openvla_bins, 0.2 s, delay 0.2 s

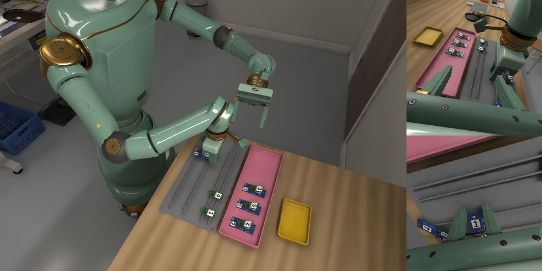R 39 72 891, -1 65 76, -40 69 -60, 29. L 142 -42 862, -28 94 -22, -95 -23 22, 81. Camera 732, 0 -67 -74

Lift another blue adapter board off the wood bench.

128 128 128 128 128 128 95 128 128 128 128 128 128 188
